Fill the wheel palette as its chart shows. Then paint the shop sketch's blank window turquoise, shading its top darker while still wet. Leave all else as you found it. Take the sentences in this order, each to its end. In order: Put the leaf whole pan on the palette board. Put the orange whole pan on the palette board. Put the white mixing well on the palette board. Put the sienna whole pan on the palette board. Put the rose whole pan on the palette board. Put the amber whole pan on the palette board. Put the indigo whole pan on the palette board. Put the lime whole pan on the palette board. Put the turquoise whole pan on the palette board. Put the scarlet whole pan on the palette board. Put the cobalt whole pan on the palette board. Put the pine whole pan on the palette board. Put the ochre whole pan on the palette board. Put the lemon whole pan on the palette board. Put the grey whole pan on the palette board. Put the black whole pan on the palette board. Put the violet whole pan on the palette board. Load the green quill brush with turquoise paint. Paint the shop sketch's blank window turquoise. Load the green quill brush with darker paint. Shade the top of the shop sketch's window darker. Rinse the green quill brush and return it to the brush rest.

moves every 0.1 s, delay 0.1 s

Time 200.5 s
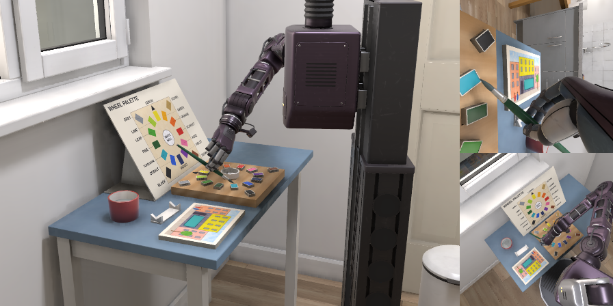C518 R482632621439579492514500401008t512528604i519549605m506548605r491536547l482535543e535564696

R481505465500513500500
R479506463500515500500
R479506463500516501500e467543474
R480507463500516501500
R481507465500515501500
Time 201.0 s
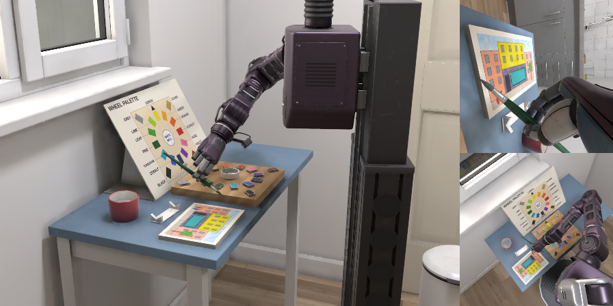C518 R474634605439579504493500400008t512528605i519549605m506548604r491536547l482535543e521582687

R483507468500515500500
R486506474500514500500
R490505480500512500500
R494503488501508500500
R497501494
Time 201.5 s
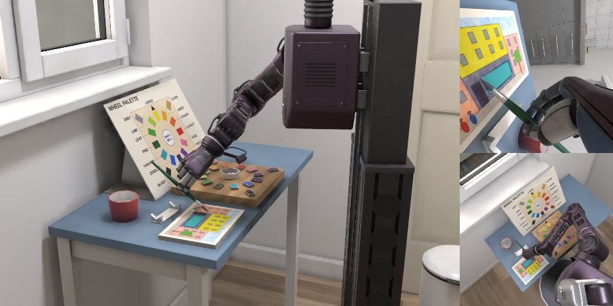C518 R466638591442579519469500405008t512528605i519549605m506548604r491536547l482535543e510599671

hold
hold
hold
R496506501
R492511501
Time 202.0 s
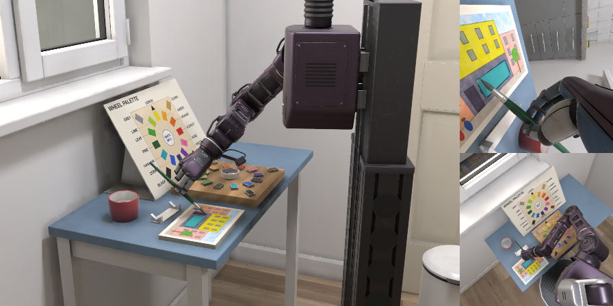C518 R465638590442579521466501406008t512528605i519549605m506548604r491536547l482535543e509601669

R491509496
R492503487
R492500479
R491500476
R491500475
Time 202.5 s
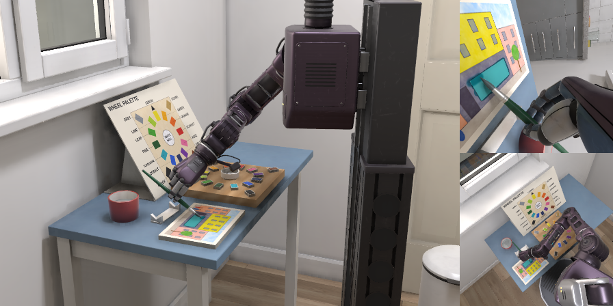C518 R461641586442579521466501406008t512528605i519549605m506548605r491536547l482535543e507603664

R492500478e487505480
R494500482t502516495m499492497e489503485
R496499487e493502490
R496499494e496500495
R496500499e498498500
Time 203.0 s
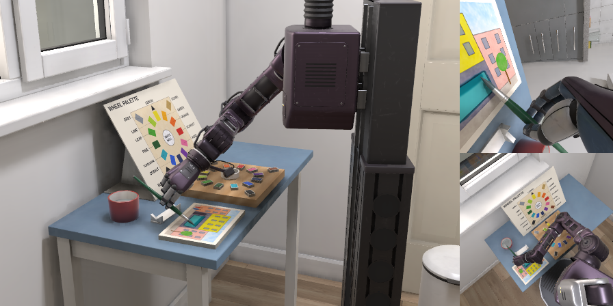C518 R458641577442579521466501406008t512528605i519549605m505548605r491536547l482535543e501605655

R499500506
R503500513
R507500519
R509500522
R509500522
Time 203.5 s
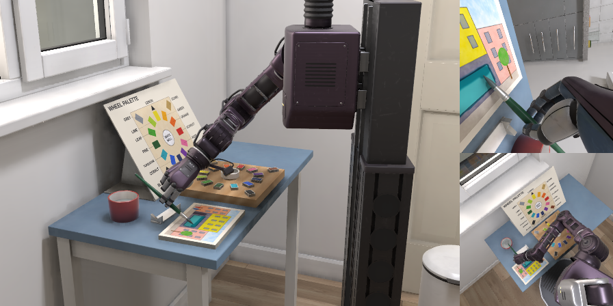C518 R458641581442579521466501406008t513528605i520549605m505548605r491536547l482535543e503604659

R509500521
R507500516
R505499511
R505496504
R505492500
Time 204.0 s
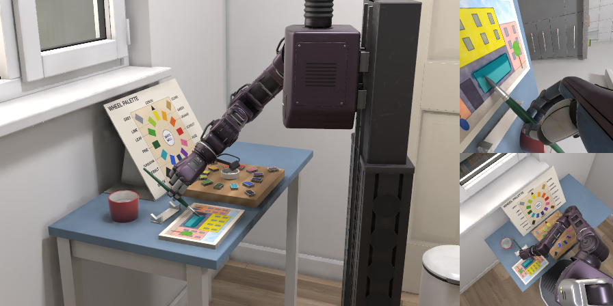C518 R461641590442579521466500406008t513528605i520549605m505548605r491536547l482535543e509601668

R496488502
R486487507
R487492507
R494497503
hold
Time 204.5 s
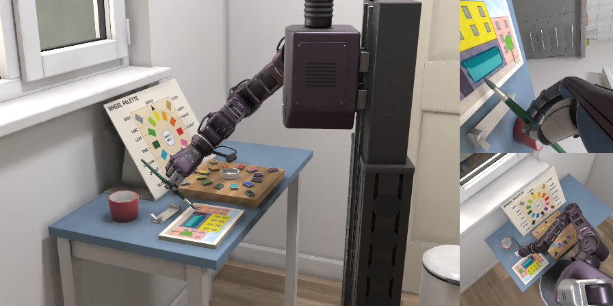C518 R459636593442579521466501406008t513528605i520549605m505548605r491536547l482535543e507597670

hold
R493494500500500501500
R485489501
R471484501501501503500t500516494i500494498e483487498
R461482501502501505500
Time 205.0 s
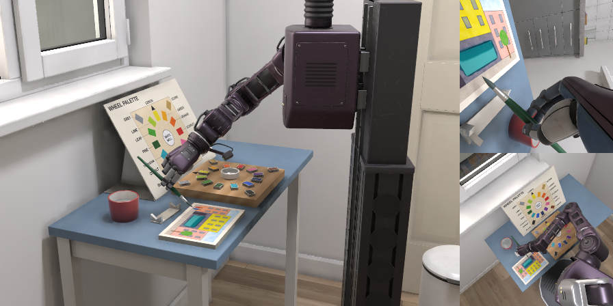C518 R456634593442578521466500406008t513528605i520549605m505548605r491536547l482535543e506596670

R453480502503501507500
R449480503503501507500
R447481503503501508500
R448483503503501508500
R453486503503501507500
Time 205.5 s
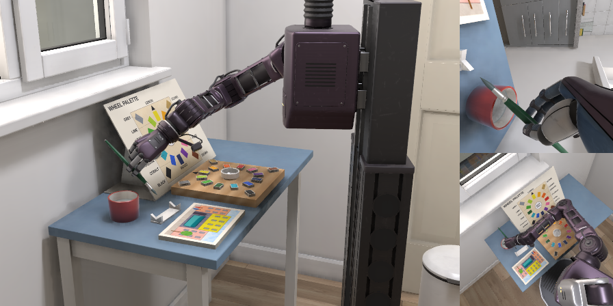C518 R432624595434571525464500407008t512528605i521549605m505548605r491536547l482535543e495589666

R461490502502501507500
R472497501502501506500
R483502501502500505500
R492502500
R498501499501500502500
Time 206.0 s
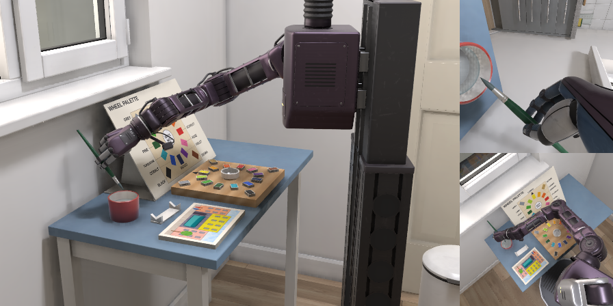C518 R414621596428563529463500407008t512528605i521549605m505548605r491536547l482535543e489587661

hold
hold
hold
hold
R505513497e503505499
R511527496
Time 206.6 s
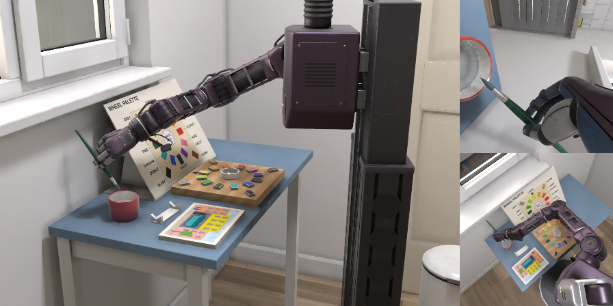C518 R414621596427561529463500407008t512528605i521549605m505548605r491536547l482535543e489588660

R515534497
R516532498
R509522493
R501509488
R500501495
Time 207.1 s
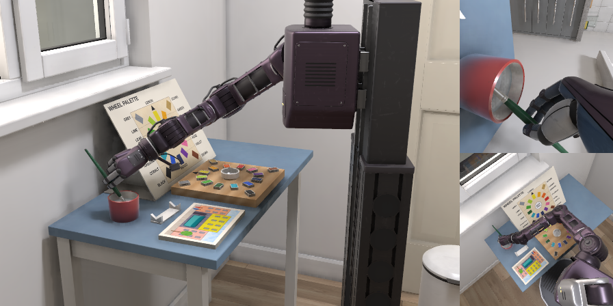C518 R419635595427561530463500407008t512528605i521549605m505548605r491536547l482535543e494596659

R503499506
R501499503
R498499494
R499499496
R503499505
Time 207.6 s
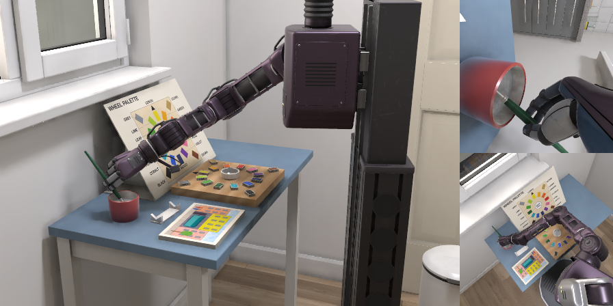C518 R419635594427561529463500407008t512528605i521549605m505548605r491536547l482535543e494596658

R502499502
R498500493t502516495m500492496
R499500496
R503500505
R502499502
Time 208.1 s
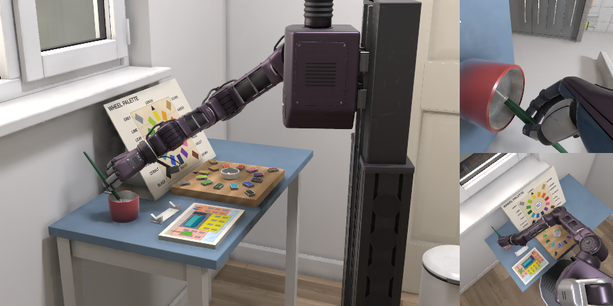C518 R419635593427561530463500407008t513528605i521549605m506548605r491536547l482535543e494596657

R498499493
R499499496
R503500505
R502500502
R498500494
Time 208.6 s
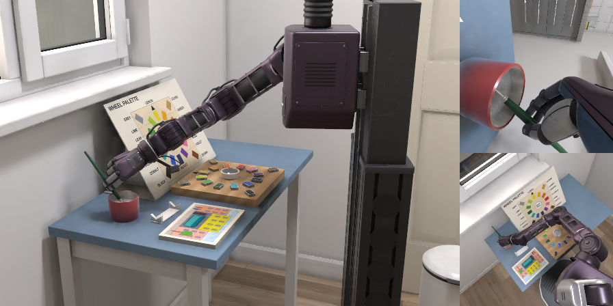C518 R419635593427561530463500407008t513528605i521549605m506548605r491536547l482535543e494596658

R499499496
R503499505
R502499502e500497504
R498500493e495498496
R499500496
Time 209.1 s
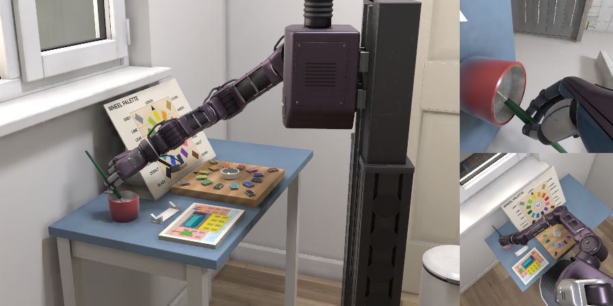C518 R419635595427561529463500407008t513528605i521549605m506548605r491536547l482535543e494596659

R503500505
R502500502
R498500493
R500500496
R503497506
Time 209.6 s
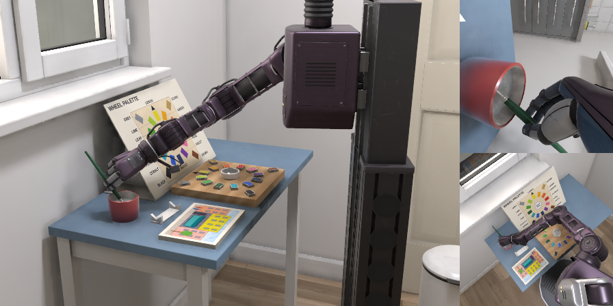C518 R419635593427561529463500407008t513528605i521549605m506548605r491536547l482535543e493596658

R499487508
R490475503
R485465499
R487462501
R497473502500499499500
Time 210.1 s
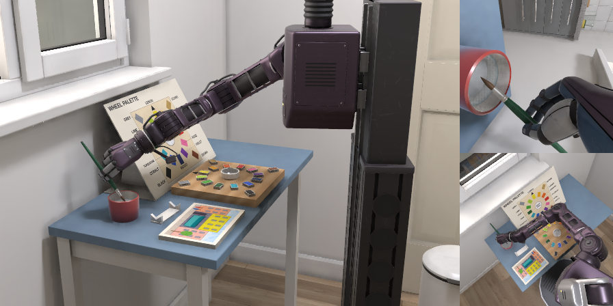C518 R416627595427561529463500407008t513528605i521549605m506548605r491536547l482535543e491591660

R508490502499497498500
R517503501498490494500
R522508501497483490500
R524510501497478488500
R525511501498477487500
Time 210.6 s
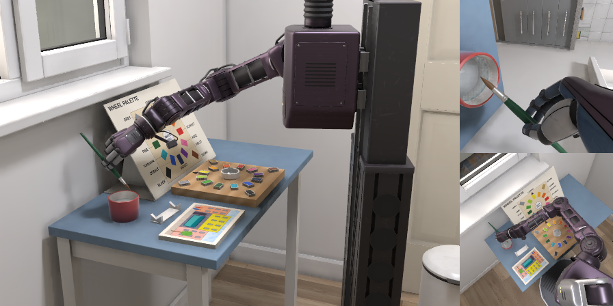C518 R420622596428567519475501403008t513528605i521549605m506548605r491536547l482535543e491583666

R523510501499478487500e492457511
R521510501499480487500
R519510503500482488500e488460499
R516509503501484489500e494482498
R516509501502483490500e500504499
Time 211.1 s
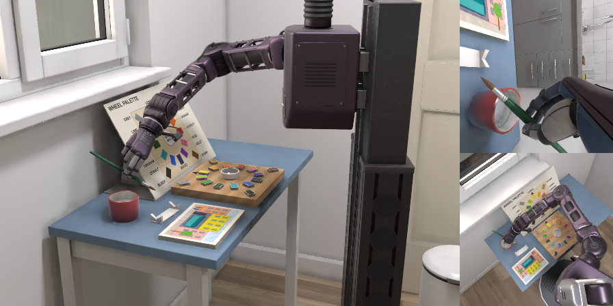C518 R431628596442581494511501401008t513528605i521549605m506548605r491536547l482535543e488565670

R519511499502480489500e501514498
R522512499503478487500e498515494
R522512498504477487500
R522513498506477488500
R522514499507477489500
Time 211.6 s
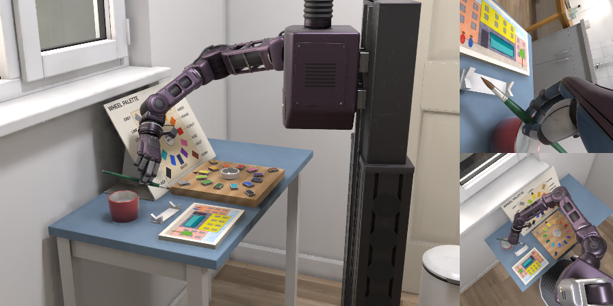C518 R441634597463591482544500410008t513528605i521549605m506548605r491536547l482535543e487569668

R521515499508478489500
R521515499509478490500
R520515498510478490500e484501475
R518514498511477491500e482498471
R514512498511478492500e482498468
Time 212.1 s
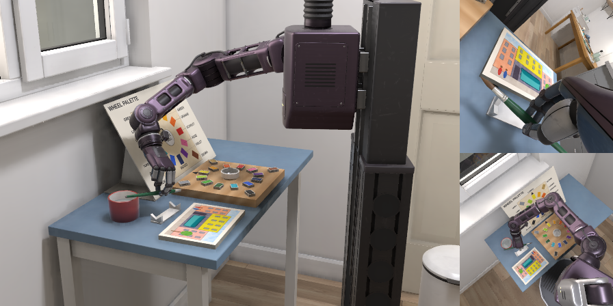C518 R452642597487598485575500433008t513528605i521549605m506548605r491536547l482535543e481572658

R509510498510481494500e484497469
R505507498508485495500e487495472
R502504499505491498500
hold
hold
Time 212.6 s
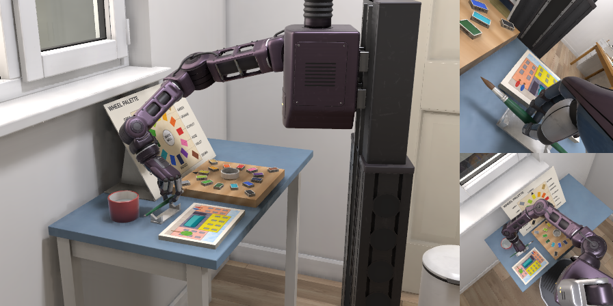C518 R457647597499600498591500458008t513528605i521549605m506548605r491536547l482535543e474570645

hold
hold
hold
hold
R502499499
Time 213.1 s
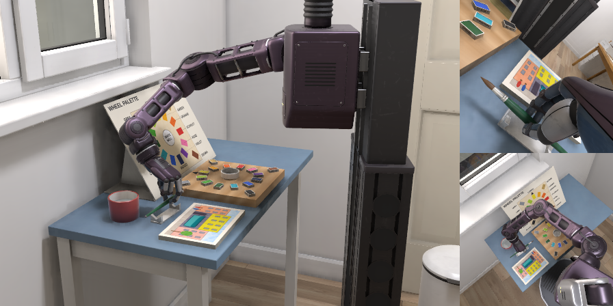C518 R457647597499600498591500458008t513528605i521549605m506548605r491536547l482535543e474570645

hold
hold
hold
R501505498501499499500
R501510497
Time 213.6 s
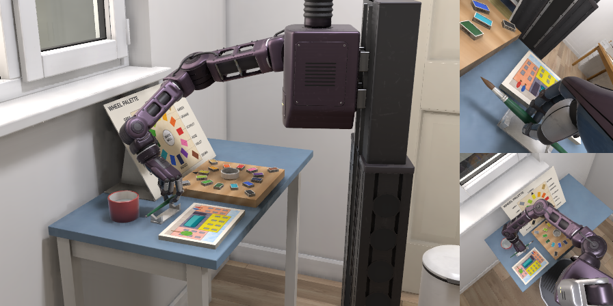C518 R457647597499600498591500458008t513528605i521549605m506548605r491536547l482535543e474570645

R501512497501499500500
R501509499t501513496i499495499m499494497
R501505499t500504499i500498500m500498499
Rt500499500i500501500m500501500
Rt500497500i500503500m500503500
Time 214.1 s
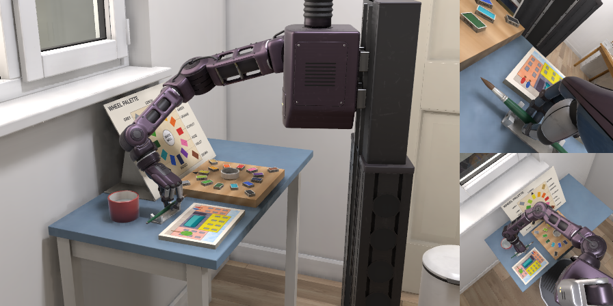C518 R457651596500600499591500460009t513527605i521549606m505548605r491536547l482535543e474574643

Rt500495500i500505500m500505500
Rt500494500i500507500m500508500r500498502l500499501
Rt500497500i499505500m500506500r500497503l500499505
Rr500500504l500499504
Rr500500503
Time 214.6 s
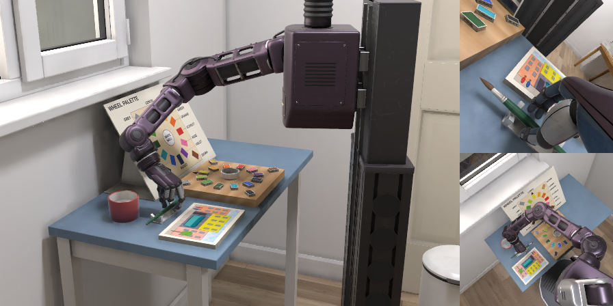C518 R457651596500600499591500460021t513521605i521555605m506555605r491535548l482534544e474574643

Rr500500502l500500501
Rr500500502l500500501
Rr500500502l500500501
Rt499501499l500500501
Rr500500502l500500501
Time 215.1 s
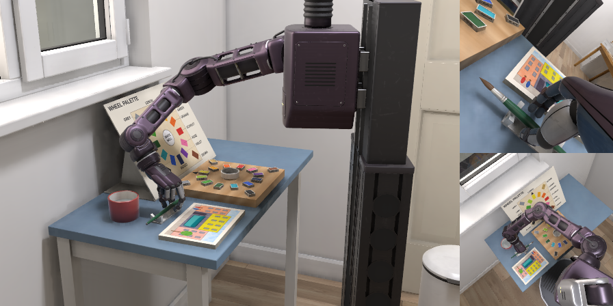C518 R457651596500600499591500460023t513521605i520557605m506557605r491534553l481534548e474574643

hold
Rl501500501
R501497499r500500501
R501492499
R501487499l500499501e498488504
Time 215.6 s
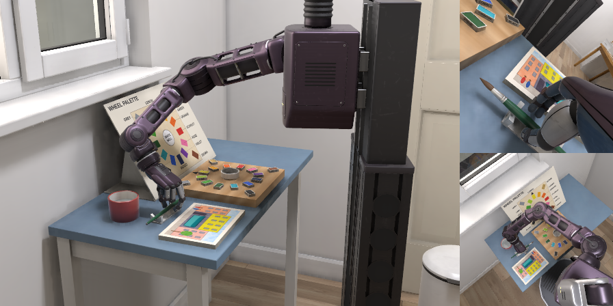C518 R457651596500600499591500460022t512522604i520557605m506557605r492534555l482533549e474573643

R501483499e496482503
R506483498e496481503
R515486494e499485506
R529487488e502487511
R544485481e503490513
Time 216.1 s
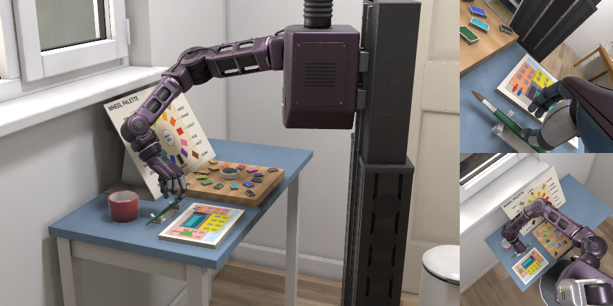C518 R460644595499600500591500460022t512522604i520557605m506557605r492534555l482532550e473566645

R553482477e502488510
R558480475e500487504
R557481476e498486499
R553482477e496488493
R545486481e496492492
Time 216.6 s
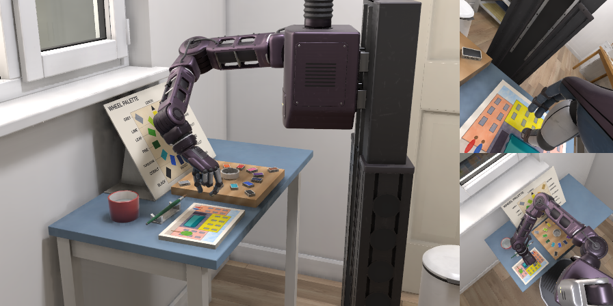C518 R484636585499600500591501460022t512522604i520557605m506557605r492534555l482532550e474559648

R533489485e496494491
R520493491e497495493
R510497495
hold
hold
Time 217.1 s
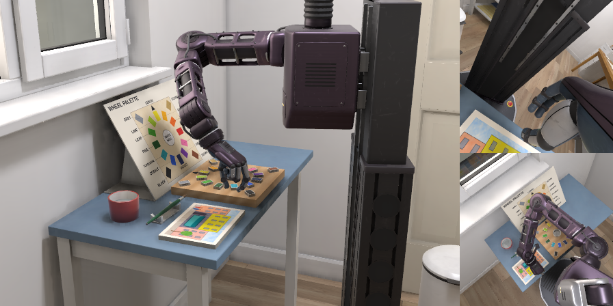C518 R499631580499600500591501459022t512522604i520557605m506557605r492534555l482532550e472556644

hold
hold
hold
hold
hold
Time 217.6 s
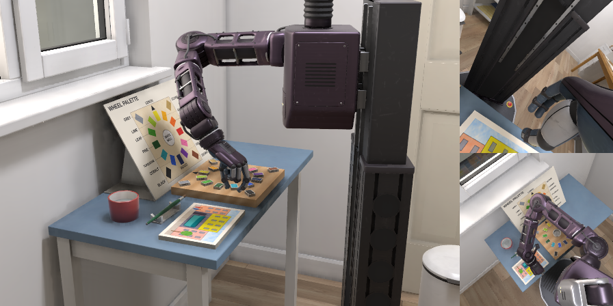C518 R499631580499600499591500460022t512522604i520557605m506557605r492534555l482532550e472556644

hold
hold
hold
hold
hold
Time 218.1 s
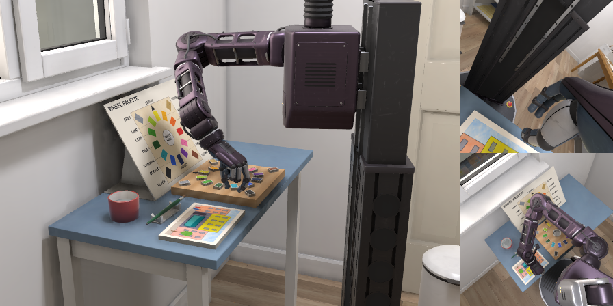C518 R499631580500600499591500460022t512522604i520557605m506557605r492534555l482532550e472556644

hold
hold
hold
hold
hold
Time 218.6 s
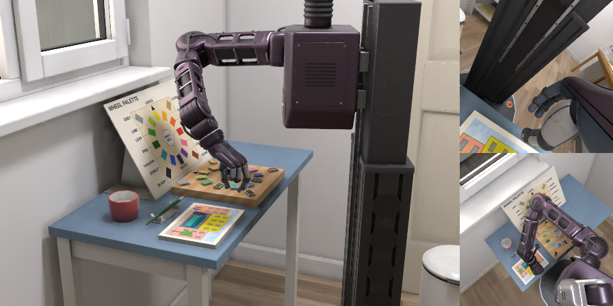C518 R499631580499600499591500460022t512522604i520557605m506557605r492534555l482532550e472556644

done
